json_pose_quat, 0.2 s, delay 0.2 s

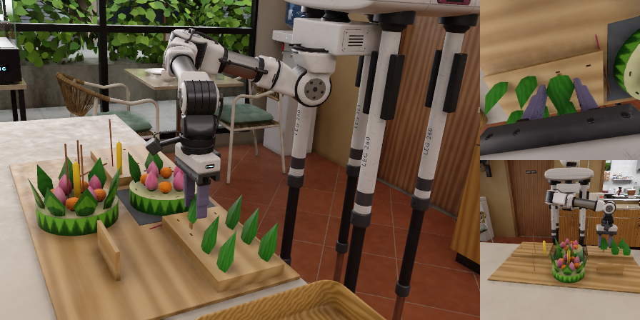R 708 250 95, -1 0 -100, -2 -100 0, 48. Base. Camera 1108 1036 517, -50 -79 -34, -85 52 6
{"arm": {"position": [0.708, 0.250, 0.095], "rotation": [0.002, 1.000, -0.008, -0.003], "gripper": 0.048}, "base": [0.000, 0.000, 0.000]}

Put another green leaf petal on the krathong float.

{"arm": {"position": [0.686, 0.174, 0.153], "rotation": [0.002, 0.996, 0.088, -0.008], "gripper": 0.038}}
